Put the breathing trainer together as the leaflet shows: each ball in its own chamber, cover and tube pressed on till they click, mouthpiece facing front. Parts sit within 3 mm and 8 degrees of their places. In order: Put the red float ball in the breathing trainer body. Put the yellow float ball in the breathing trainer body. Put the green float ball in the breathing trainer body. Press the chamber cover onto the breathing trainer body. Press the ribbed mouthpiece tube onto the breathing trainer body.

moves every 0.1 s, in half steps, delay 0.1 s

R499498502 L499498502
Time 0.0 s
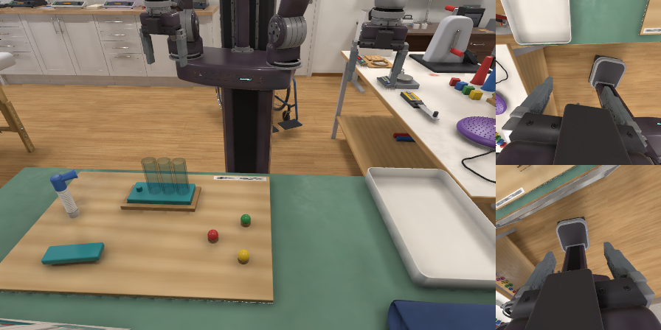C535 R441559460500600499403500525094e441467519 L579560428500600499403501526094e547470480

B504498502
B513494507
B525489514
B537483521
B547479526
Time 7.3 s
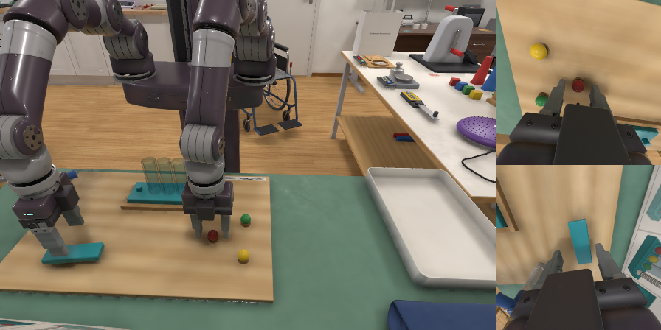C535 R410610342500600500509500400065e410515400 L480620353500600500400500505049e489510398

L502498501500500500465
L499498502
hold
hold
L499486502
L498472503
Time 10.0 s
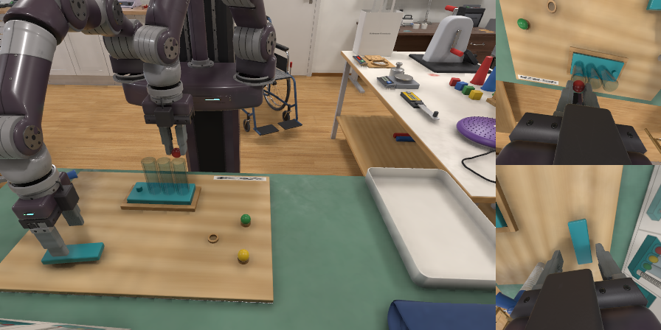C535 R410610342500600500509500400065e410515400 L458589387500600500400500505022e481480428

L501522503
L501516503498500499523
hold
L501500503499500502500
hold
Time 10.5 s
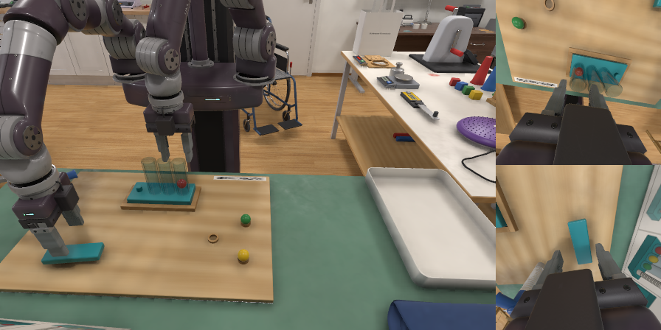C535 R410610342500600500509500400065e410515400 L458593387501600500400501505045e480483426

hold
L502488501
L505476496
L523476477
L541486453500500500503
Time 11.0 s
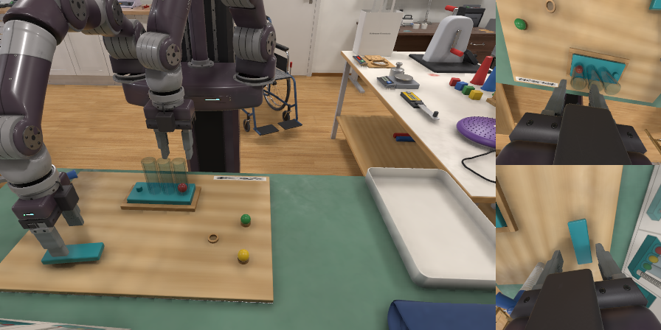C535 R410610342500600500509500400065e410515400 L458590386500600500400500505045e481481427

L558504433
L565520423
L567530420
L569534421
L568538422
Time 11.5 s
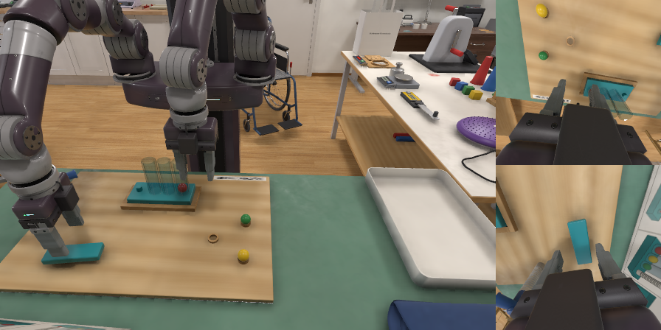C535 R410610342500600500509500400065e410515400 L474594368499600501400499505048e488487416

L568540422498500499503
L567542424
L563540426
L554536435
L544532448
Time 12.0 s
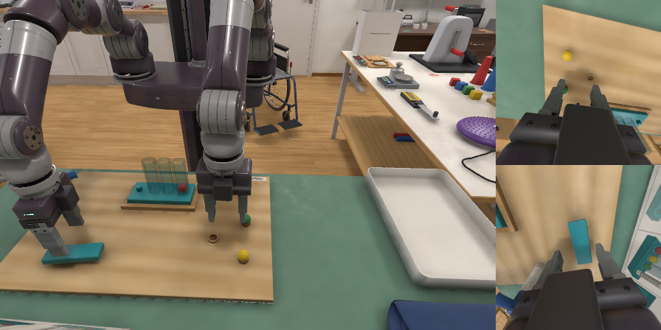C535 R410610342500600500509500400065e410515400 L490604348500600501400500505051e496501402

L531524463
L520516477
L509506489
L504502498
hold
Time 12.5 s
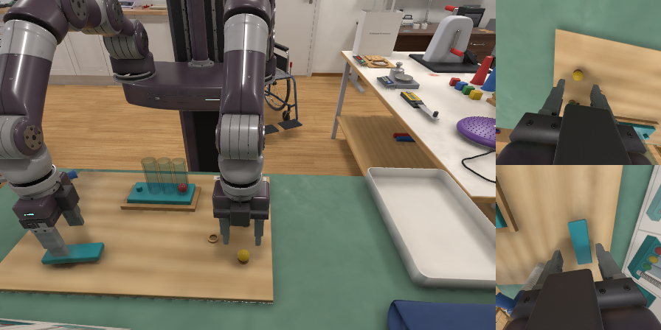C535 R410610342500600500509500400065e410515400 L497609340500600500400500505051e500511396

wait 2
L502510501
L503524499
L503538499
L502546501
L501540503
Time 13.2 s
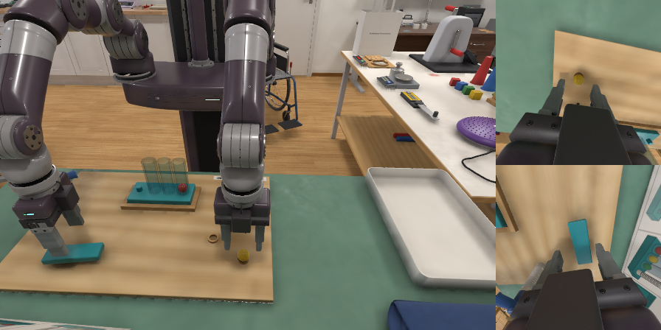C535 R410610342500600500509500400065e410515400 L497614340500600500400500505051e500514394

L499526502
L499510502
hold
hold
L501498503500500500460
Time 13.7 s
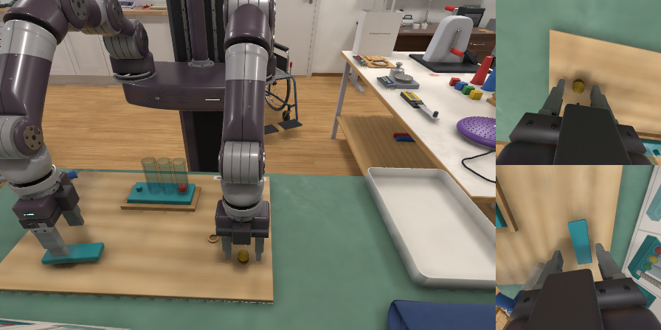C535 R410610342500600500509500400065e410515400 L497620339500600500400500505051e500518393

L501498503500500500460
L501498503500500500464
hold
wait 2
L501486503
L498472503
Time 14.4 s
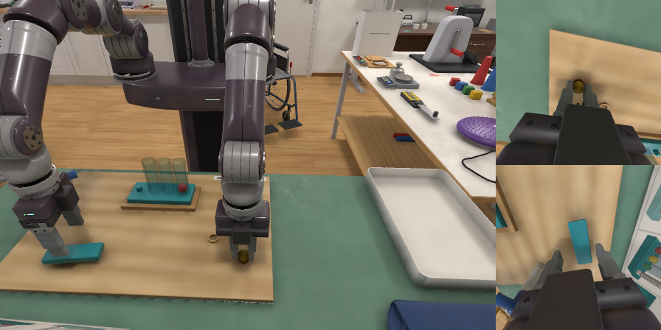C535 R410610342500600500509500400065e410515400 L497620340500600500400500505022e500518393

L485452516
L469438532
L452432548
L439434560
R499498502 L433438566
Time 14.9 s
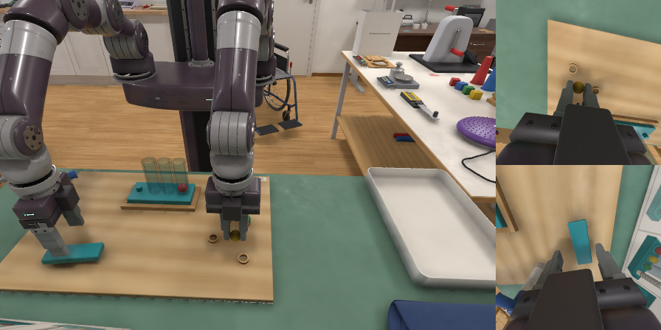C535 R410610342500600501509501400065e410515400 L492608345500600499400500505022e497506398

L431442569
L431448572
L428452573
L426456573
L425460575
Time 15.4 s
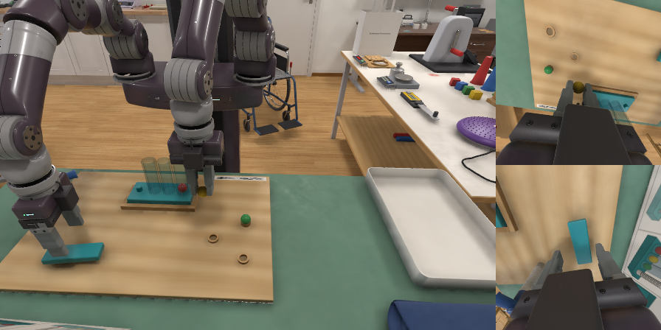C535 R410610342500600501509501400065e410515400 L476595361500600499400500505022e488491412

L425468578
L426474576
L434484567
L444492556
L458500542500500500500
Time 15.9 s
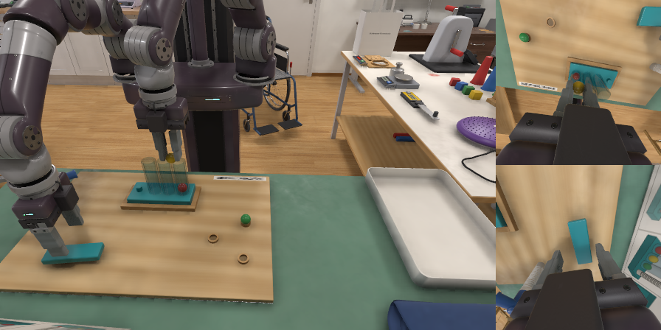C535 R410610342500600500509500400065e410515400 L455587381500600500400500505022e480483425

L474502528
L487502516
hold
hold
hold
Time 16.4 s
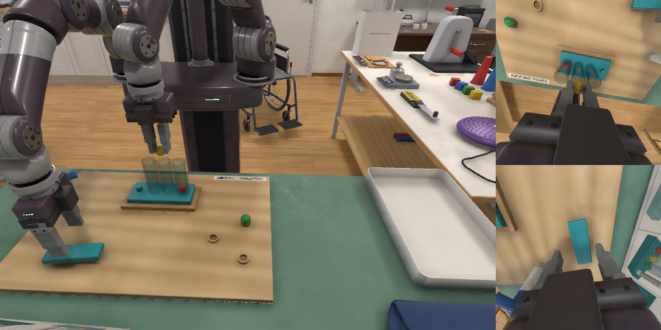C535 R410610342500600500509500400065e410515400 L448587387500600500400500505022e477482428

hold
L501506503
L501514503
L502520501
L502520501
L502518501
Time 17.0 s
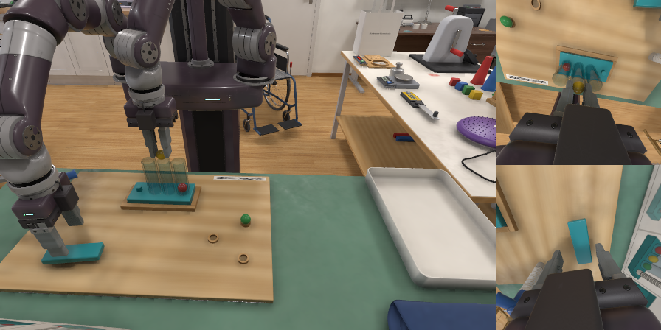C535 R410610342500600500509500400065e410515400 L448590387500600500400500505022e476483427

L501512503499500502523
L501506503
L502502504500500500500
hold
L502496501
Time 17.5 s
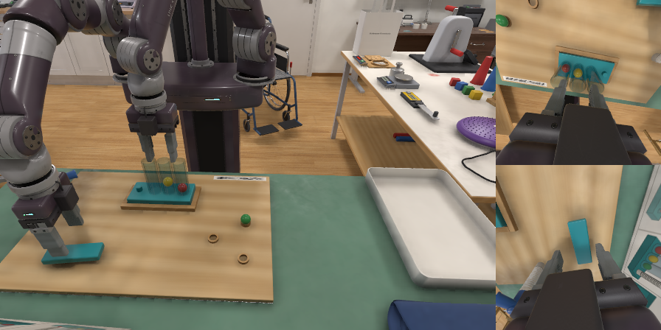C535 R410610342500600500509500400065e410515400 L449593387500600500400500505045e475485426

L502486501
L506476499
L525468490
L552466479500500500503
L577480469
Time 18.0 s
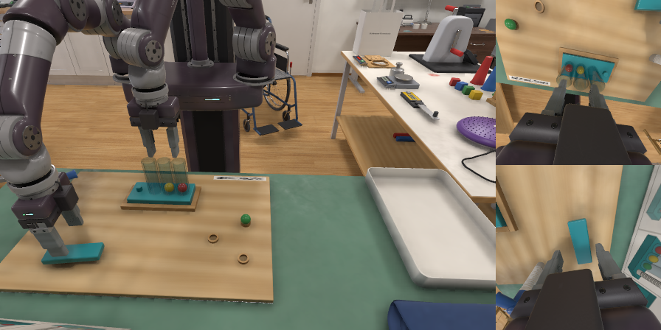C535 R410610342500600500509500400065e410515400 L450589386500600500400500505045e477483427

L593496460
L597512458
L597520458
L596530460
L593538460
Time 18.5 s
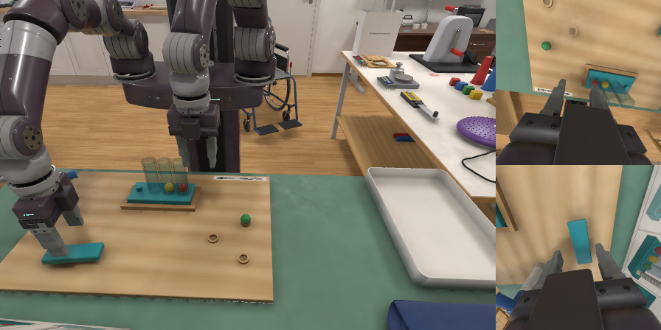C535 R410610342500600500509500400065e410515400 L475590375500600500400500505048e489482422

L589548463500500500503
L582556466
L565560473
L546558480
L530546491
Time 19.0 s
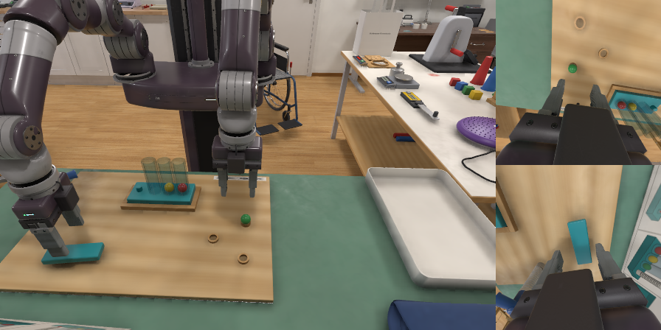C535 R410610342500600500509500400065e410515400 L495603366499600501400499505051e499491410

L517532497
L506516499
hold
hold
hold
hold
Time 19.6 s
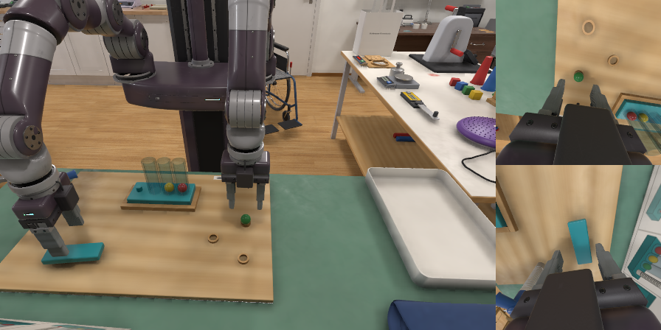C535 R410610342500600500509500400065e410515400 L498609364500600500400500505051e501497406

L501512503
L501526503
L499540502
L498546503
L499540504
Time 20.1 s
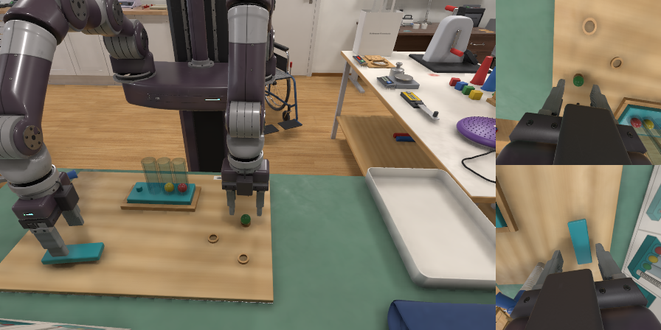C535 R410610342500600500509500400065e410515400 L498616365500600501400500505051e501500404

L501526503
hold
L501502503
hold
L501498503500500500460
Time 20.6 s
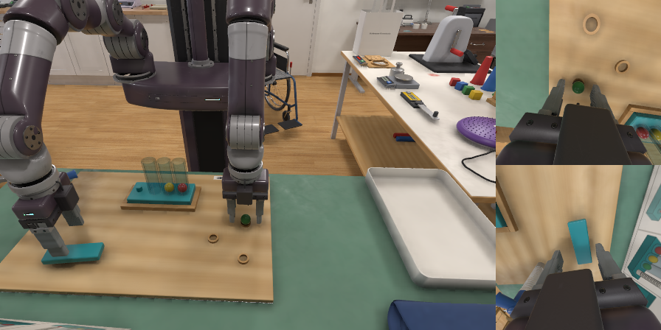C535 R410610342500600500509500400065e410515400 L498621365500600500400500505051e500504401

L499498502500500500460
L499498502498500499467
hold
hold
hold
